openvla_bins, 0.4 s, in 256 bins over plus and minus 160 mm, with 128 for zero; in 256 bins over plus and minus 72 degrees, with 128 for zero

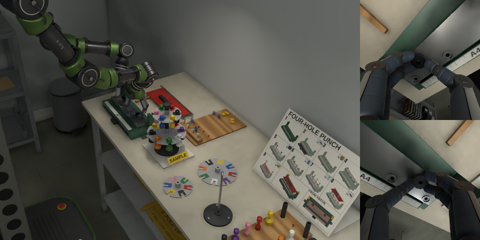R -198 -32 2025, 3 82 57, 97 10 -21, 13, tips 0 -17 144, 12 15 146, -12 12 145. L -284 -112 2133, -1 78 63, -31 60 -74, 13, tips 0 15 144, 12 -17 146, -12 -14 146. Base. Camera 2038, 2 -81 -58

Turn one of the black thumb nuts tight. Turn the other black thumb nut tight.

129 126 129 129 136 134 0 128 128 128 128 128 128 128 128 128 129 127 128 127 137 134 43 128 141 132 128 116 132 128 117 130 128 128 128
